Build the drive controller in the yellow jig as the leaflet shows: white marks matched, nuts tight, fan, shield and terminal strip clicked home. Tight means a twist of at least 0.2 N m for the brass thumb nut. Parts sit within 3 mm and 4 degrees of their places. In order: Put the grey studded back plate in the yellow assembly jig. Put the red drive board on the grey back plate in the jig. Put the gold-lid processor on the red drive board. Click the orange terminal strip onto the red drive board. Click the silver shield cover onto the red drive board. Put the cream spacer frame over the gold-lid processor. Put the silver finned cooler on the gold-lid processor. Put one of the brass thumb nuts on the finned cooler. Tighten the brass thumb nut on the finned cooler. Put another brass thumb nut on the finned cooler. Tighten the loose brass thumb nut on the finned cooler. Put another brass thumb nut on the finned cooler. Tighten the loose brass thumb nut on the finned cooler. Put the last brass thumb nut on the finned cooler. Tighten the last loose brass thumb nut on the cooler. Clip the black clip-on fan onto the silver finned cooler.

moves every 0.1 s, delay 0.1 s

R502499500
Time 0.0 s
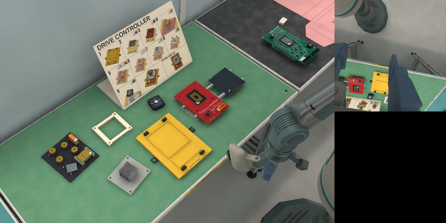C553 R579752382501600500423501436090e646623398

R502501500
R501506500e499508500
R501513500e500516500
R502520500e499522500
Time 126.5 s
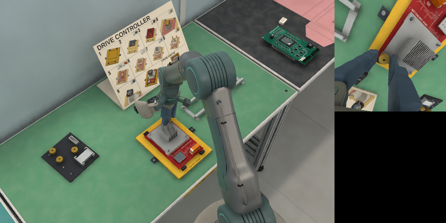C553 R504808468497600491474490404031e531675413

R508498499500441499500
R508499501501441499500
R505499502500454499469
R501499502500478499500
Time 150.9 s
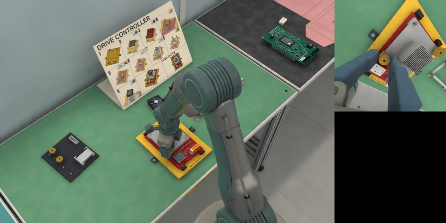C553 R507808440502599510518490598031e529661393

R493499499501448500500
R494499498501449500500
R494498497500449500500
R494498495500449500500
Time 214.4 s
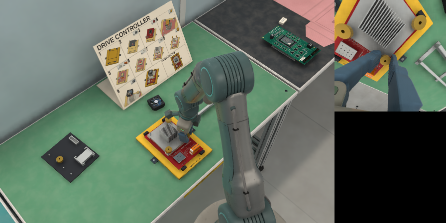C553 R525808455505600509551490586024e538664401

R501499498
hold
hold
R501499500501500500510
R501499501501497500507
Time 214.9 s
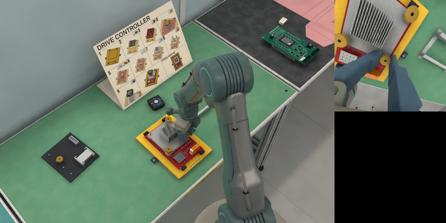C553 R525808455506599508557490582024e538664401

R499499503500478500500
R496499503500457499500
R494498501501449499500
R493498499501448500500
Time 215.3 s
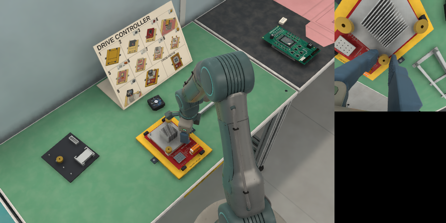C553 R523808457501599510509490599031e539664401

R494498498500460500469
R498499497500480500500
R501499498501504501500
R503499498501524501500
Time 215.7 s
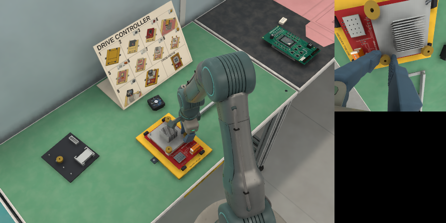C553 R522808456498599510477490597024e539663401

R503499498500527500500
R502499498500515500500
hold
hold
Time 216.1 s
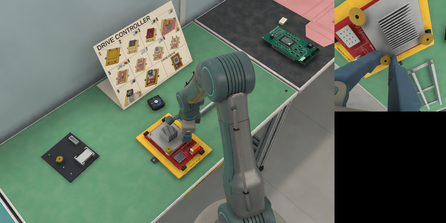C553 R523808456500599510502490599023e539663401

R502499498500516500500
R504499498500530500500
R503499499500523500500
R501499499500510500500
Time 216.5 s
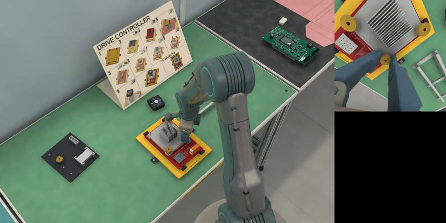C553 R524808455503599510528490595023e539663401

hold
hold
R499499500501501500510
R499499500501501500508
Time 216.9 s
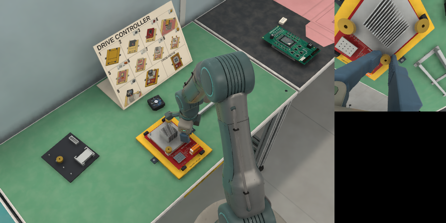C553 R524808455503599510530490595023e539664401

hold
hold
hold
R501498499
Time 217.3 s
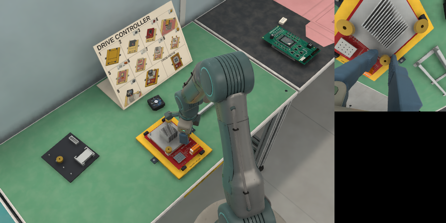C553 R524808456503599510531489595031e538664401

R501498500
hold
R500499500
hold
hold
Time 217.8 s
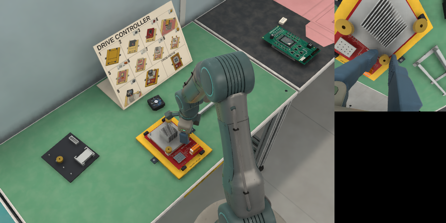C553 R524808456503599510531489595031e539664401

R500489499
R500478498
R498469498500499500500
R493467497500495500497
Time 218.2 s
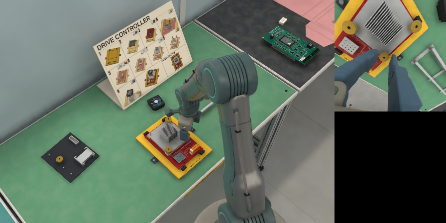C553 R524801456503599510530489595031e540660396

R477476494500484500500
R461489489499474500500
R451498487499467499500
R447501487499464500500
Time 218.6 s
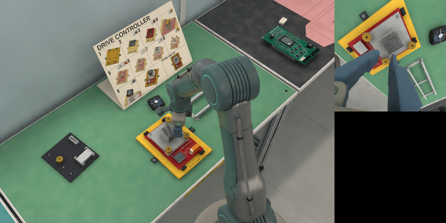C553 R510795453500600510496490599028e536658390

R446502486499464501500
R446503486499464501500
R446503485499463500500
R447503485499463500500
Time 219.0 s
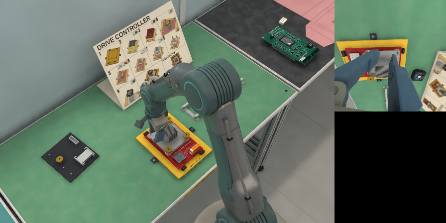C553 R487796447497600507445492583028e526661390

R447503486500464501500
R447503486500464501500
R446502486499463501500
R447503486499463500500
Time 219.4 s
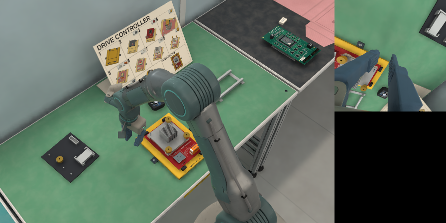C553 R464797441494600504410493542028e514666390

R448503486499463500500
R448503486500464500500
R447503487500464501500
R447503487500464501500
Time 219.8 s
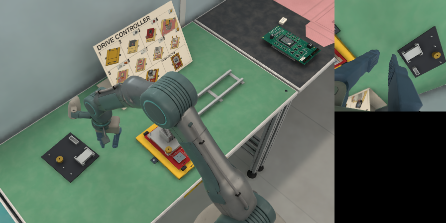C553 R441799436495600500401495489028e502674390

R448502487500464500500
R449502486500463500500
R449503486500464500500
R451503487500465501500
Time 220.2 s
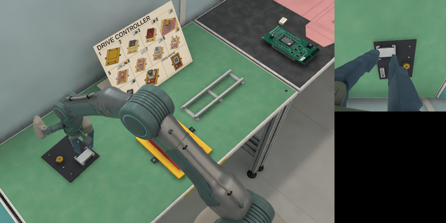C553 R418801430497600497421496439028e489686389

R457502489500469501500
R465501491500475501500
R476500494500483501500
R486500497500489501500
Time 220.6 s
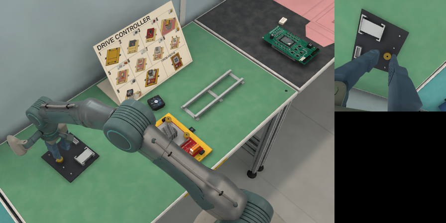C553 R402802426498600496450496413028e479697387

R495499499
hold
hold
hold
R501499500500500500500
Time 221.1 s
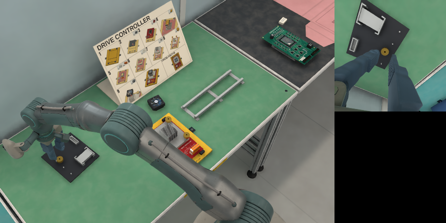C553 R400802426498600496454496411028e479698387

hold
hold
R502498499
hold
hold
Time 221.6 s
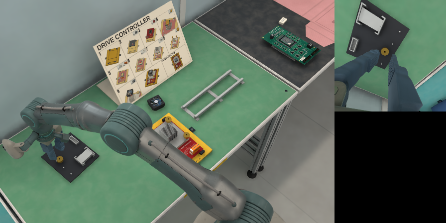C553 R400802426498600496454496411028e478698387

hold
hold
hold
R503498501
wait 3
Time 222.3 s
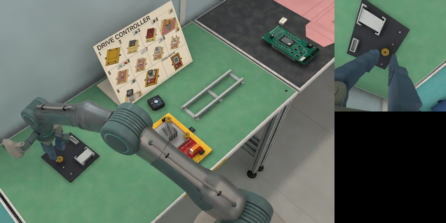C553 R401802426498600496454496411028e479698387

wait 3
R502505500
R502511500
R502517499
R502519499
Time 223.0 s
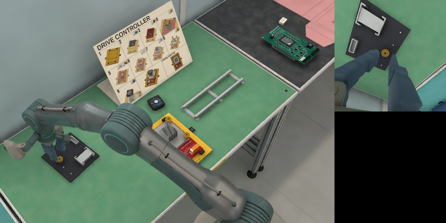C553 R401805426498600496454496411028e478700388

R502520499500500500500
R501517500
R502512501
R502506502
